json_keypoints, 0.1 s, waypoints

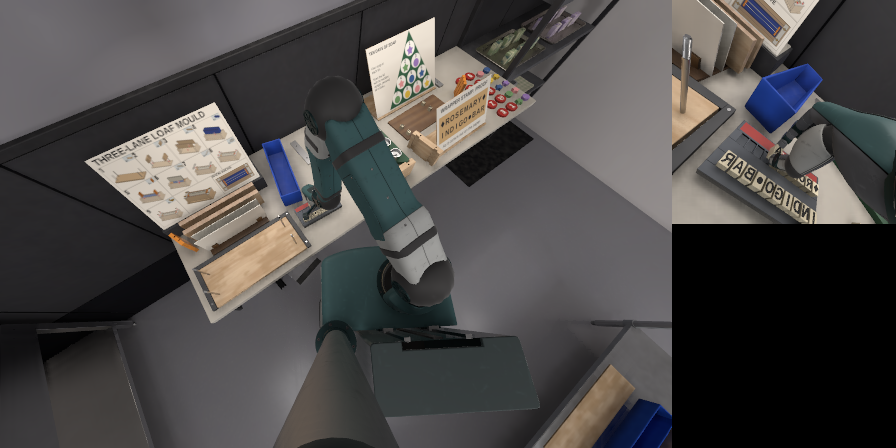R 431 256 59, -1 5 -100, 88 48 2, 4, tips 15 33 124, 16 59 125, 6 44 63. Base. Head -3 68. Camera -3 170 893, 37 -2 -93, -5 -100 0
{"arm": {"points": [432.0, 250.0, 178.6, 421.1, 250.4, 58.5, 441.7, 261.8, 59.0], "thumb": [15.5, 33.2, 123.5], "index": [15.7, 59.4, 125.0], "middle": [6.5, 44.1, 63.2]}, "base": [0.0, 0.0, 0.000], "head": [-0.046, 1.187]}

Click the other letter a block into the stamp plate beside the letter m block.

{"arm": {"points": [432.2, 249.7, 170.0, 423.1, 251.6, 49.9, 440.6, 261.3, 50.4], "thumb": [19.3, 61.0, 111.2], "index": [21.5, 29.3, 110.0], "middle": [6.4, 44.1, 63.1]}, "base": [0.0, 0.0, 0.001], "head": [-0.059, 1.175]}
